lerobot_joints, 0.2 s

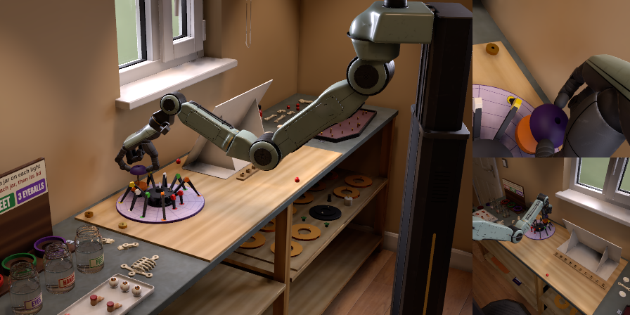R joints 16 41 75 11 -82 -16, 790 -151 105, -2 1 -100, 100 2 -2, 30, tips 21 22 131, 22 89 131, 8 54 75, -13 52 67. Torso joints 548. Base. Camera 281 1857 979, 9 -92 -37, -100 -10 1
{"j1.pos": 16.4, "j2.pos": 40.7, "j3.pos": 75.5, "j4.pos": 10.6, "j5.pos": -81.8, "j6.pos": -15.7, "grip.pos": 26, "thumb_x.pos": 21.4, "thumb_y.pos": 22.1, "thumb_z.pos": 130.8, "index_x.pos": 21.8, "index_y.pos": 89.4, "index_z.pos": 130.8, "middle_x.pos": 8.1, "middle_y.pos": 53.7, "middle_z.pos": 75.3, "ring_x.pos": -13.4, "ring_y.pos": 52.1, "ring_z.pos": 67.0, "t1.pos": 548.4, "forward.pos": 0.0, "left.pos": 0.0, "turn_left.pos": 0.0}

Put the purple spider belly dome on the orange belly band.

{"j1.pos": 16.4, "j2.pos": 40.8, "j3.pos": 74.6, "j4.pos": 10.6, "j5.pos": -80.4, "j6.pos": -15.9, "grip.pos": 13, "thumb_x.pos": 22.6, "thumb_y.pos": 38.7, "thumb_z.pos": 126.9, "index_x.pos": 23.8, "index_y.pos": 74.9, "index_z.pos": 126.2, "middle_x.pos": 8.1, "middle_y.pos": 53.3, "middle_z.pos": 76.0, "ring_x.pos": -13.4, "ring_y.pos": 52.1, "ring_z.pos": 66.9, "t1.pos": 548.3, "forward.pos": 0.0, "left.pos": 0.0, "turn_left.pos": 0.0}
